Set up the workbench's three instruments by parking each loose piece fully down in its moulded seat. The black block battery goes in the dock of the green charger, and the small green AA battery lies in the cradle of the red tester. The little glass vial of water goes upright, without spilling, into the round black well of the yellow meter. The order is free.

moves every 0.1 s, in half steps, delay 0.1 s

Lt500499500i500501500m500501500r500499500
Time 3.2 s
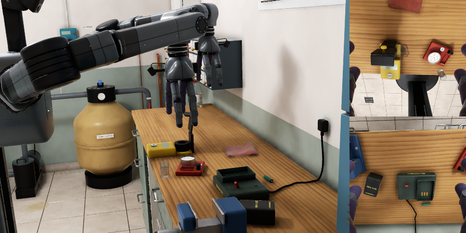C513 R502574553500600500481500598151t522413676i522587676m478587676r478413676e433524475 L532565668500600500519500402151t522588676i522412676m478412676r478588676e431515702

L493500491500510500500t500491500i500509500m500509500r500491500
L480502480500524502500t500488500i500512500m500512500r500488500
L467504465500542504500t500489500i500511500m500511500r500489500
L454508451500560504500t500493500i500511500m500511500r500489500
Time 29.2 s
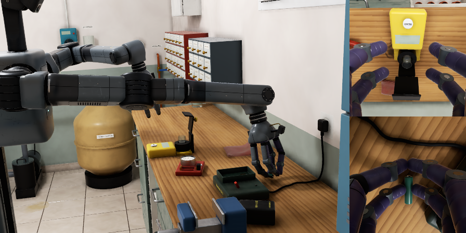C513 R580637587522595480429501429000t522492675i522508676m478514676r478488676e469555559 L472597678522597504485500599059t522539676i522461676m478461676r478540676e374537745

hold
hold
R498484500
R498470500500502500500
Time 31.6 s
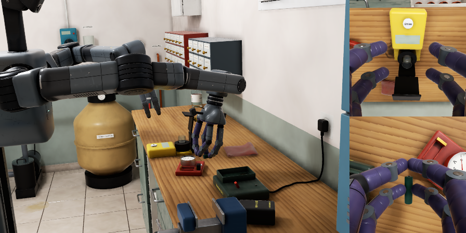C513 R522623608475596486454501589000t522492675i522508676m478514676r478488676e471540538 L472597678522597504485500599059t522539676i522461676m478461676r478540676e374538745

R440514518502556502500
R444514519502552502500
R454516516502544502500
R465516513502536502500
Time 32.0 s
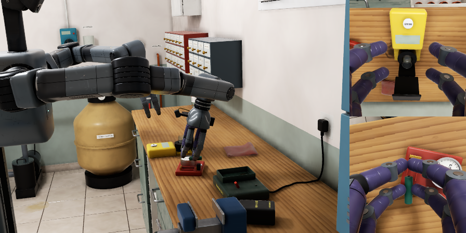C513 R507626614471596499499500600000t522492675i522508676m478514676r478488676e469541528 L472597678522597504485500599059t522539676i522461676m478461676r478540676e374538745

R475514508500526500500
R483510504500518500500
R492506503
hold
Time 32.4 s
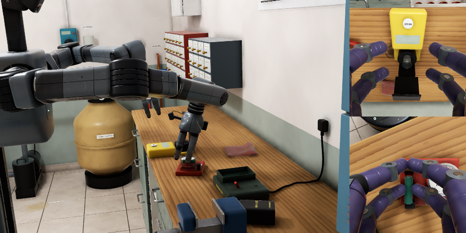C513 R502629615471596505517500599000t522492675i522508676m478514676r478488676e468541523 L472597678522597504485500599059t522539676i522461676m478461676r478540676e374537745

hold
hold
hold
R500502500500498500500
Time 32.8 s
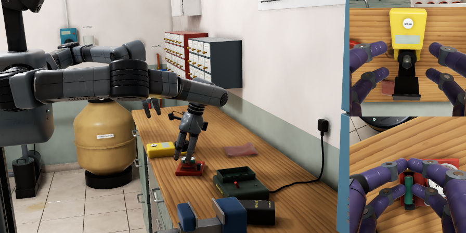C513 R502629615471596505517500599000t522492675i522508676m478514676r478488676e468542523 L472597678522597504485500599059t522539676i522461676m478461676r478540676e374537745

R502506500500494500500
R502508500
R500510500
R500510500
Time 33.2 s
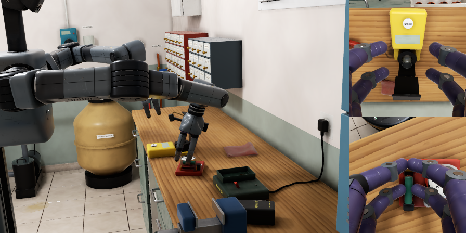C513 R502630616471596504514500599000t522492675i522508676m478514676r478488676e469542524 L472597678522597504485500599059t522539676i522461676m478461676r478540676e374537745

R500510500
R500510500
R498510500e500494502
R500510500e500494502
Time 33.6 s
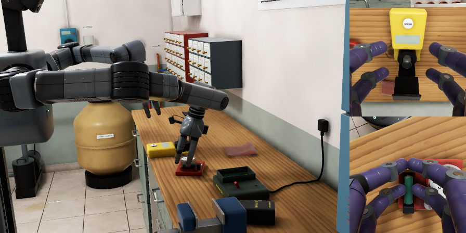C513 R502633616471596504514500599000t522492675i522508676m478514676r478488676e469543524 L472597678522597504485500599059t522539676i522461676m478461676r478540676e374537745

R500510500e500504500
R500512498
R500510498
R500500500
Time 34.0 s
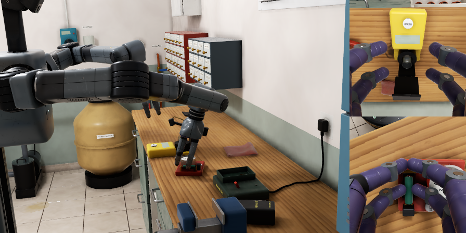C513 R502634616471596504514500599000t522492675i522508676m478515676r478488675e469543525 L472597678522597504485500599059t522539676i522461676m478461676r478540676e374538745

R500498500
hold
hold
hold
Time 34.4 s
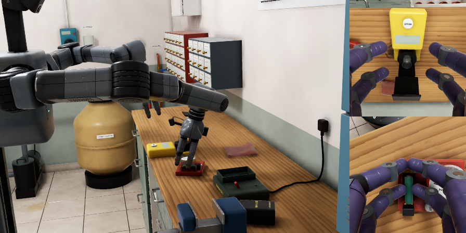C513 R502634616471596504514500599000t522492675i522508676m478515676r478488676e469543525 L472597678522597504485500599059t522539676i522461676m478461676r478540676e374538745

hold
Rt500501499i500498498m500495498r500504498
R500498500t500497500i500502499m500498499r500500499
Rt500492500i500507500m500501499r500496500
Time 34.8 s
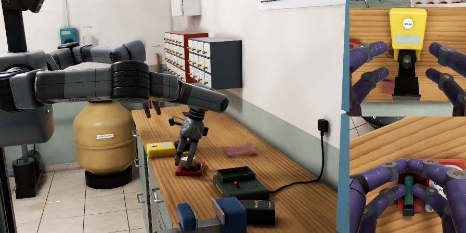C513 R502634616471596504514500599000t522492675i522509675m478515676r478488675e469543525 L472597678522597504485500599059t522539676i522461676m478461676r478540676e374538745

Rt500492501i500508501m500502500r500495501
Rm500503500
hold
Rt500499500r500499500
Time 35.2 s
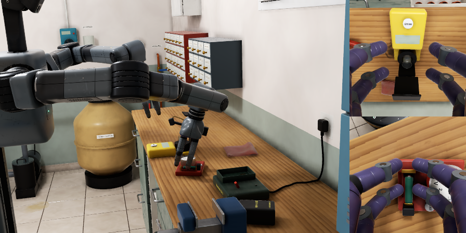C513 R502634616471596504514500599013t522484676i522516676m478517676r478483676e469543525 L472597678522597504485500599059t522539676i522461676m478461676r478540676e374538745

hold
R500496500
R500474498
R505450490t500496500i500504500m500504500r500496500
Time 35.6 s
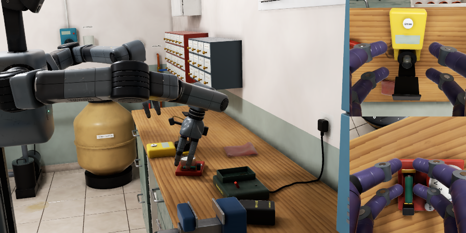C513 R502634616471596504514500599014t522483676i522517676m478517676r478483676e469543525 L472597678522597504485500599059t522539676i522461676m478461676r478540676e374538745

R522440458500500496500t500487500i500513500m500512500r500488500
R540444421499502492500t500480500i500520500m500520500r500480500
R550460398499502492500t500476500i500525500m500525500r500475500
R554474395499502492500t500478500i500524500m500524500r500476500
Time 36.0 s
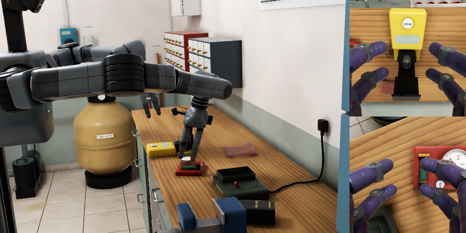C513 R509621604475597504515500599046t522467676i522532676m478532676r478468676e466538517 L472597679522597503485500599059t522539676i522461676m478461676r478540676e374538745

R557484393497502492500
R554490395497502492500m500508500
R554494395497502492500e476492455
R557494393497502490500e476490459
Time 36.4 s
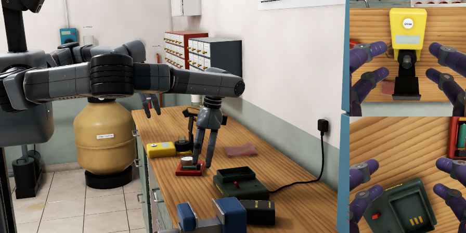C513 R521618580481598504516499599083t522449676i522551676m478551676r478449676e461536504 L472597678522597504485500599059t522539676i522461676m478461676r478540676e374538745

R557498391497502490500
R557502393497502492500
R556504395497502490500
R557508393497504490500
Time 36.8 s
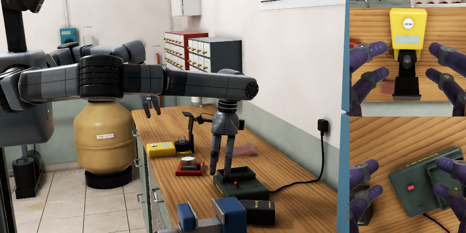C513 R534618556488599502518500598083t522449676i522551676m478551676r478449676e456536496 L472597678522597504485500599059t522539676i522461676m478461676r478540676e374538745

R555510393497504490500
R554514395497502490500
R549518404497502490500e497508492
R544520416497502492500e496506496
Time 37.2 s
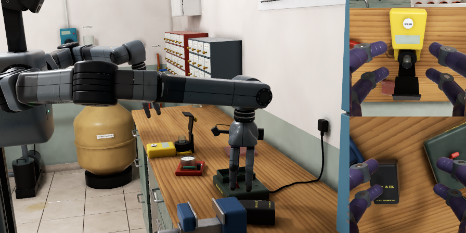C513 R546621532496600501520500598083t522449676i522551676m478551676r478449676e453538491 L472597678522597504485500599059t522539676i522461676m478461676r478540676e374538745

R534520437499502492500e500506498
R522520458e502510500
R512512481498500496500
R503504494
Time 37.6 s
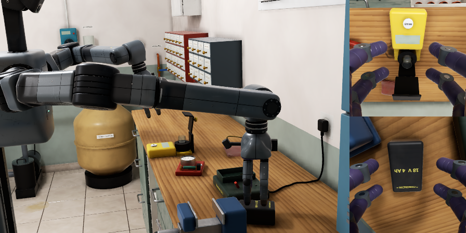C513 R553625520499600501521499598083t522449676i522551676m478551676r478449676e453540491 L472597678522597504485500599059t522539676i522461676m478461676r478540676e374538745

hold
hold
hold
hold
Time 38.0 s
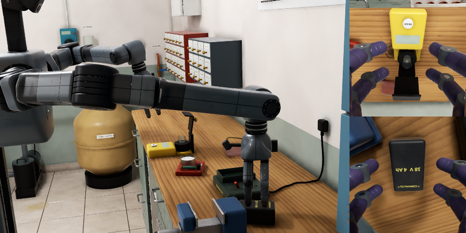C513 R553625520500600500521500598083t522449676i522551676m478551676r478449676e453540490 L472597678522597504485500599059t522539676i522461676m478461676r478540676e374538745

R500508500
R500516502t500504500i500496500m500496500r500504500
R500526502i500495500m500495500r500505500
R500534502t500512498i500483498m500483498r500517498
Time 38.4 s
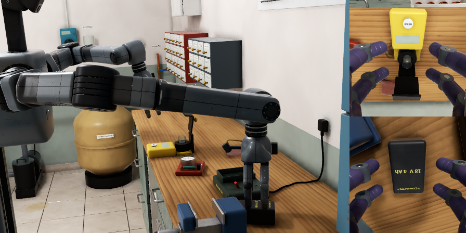C513 R553628520500600500521500598080t522451676i522550676m478550676r478450676e453541490 L472597678522597504485500599059t522539676i522461676m478461676r478540676e374538745

R500536500500500502500t500503500i500496500m500496500r500504500
R500530500t500499500i500502500m500502500r500498500
R500522500
R500516500
